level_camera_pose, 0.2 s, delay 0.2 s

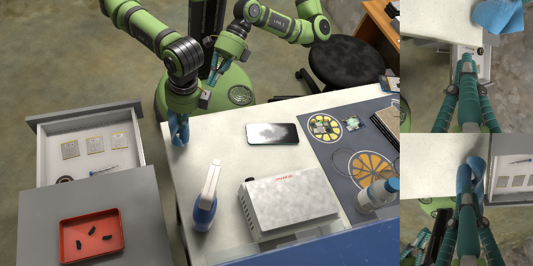R -7 675 435, 0 100 -2, -73 -1 -68, 6. L 72 705 594, -42 57 -71, -29 -82 -49, 2. Camera 1051, 5 86 51, 100 -5 0
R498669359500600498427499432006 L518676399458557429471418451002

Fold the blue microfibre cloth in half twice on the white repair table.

R499665359500600498427499432007 L518676398458557429471418451000
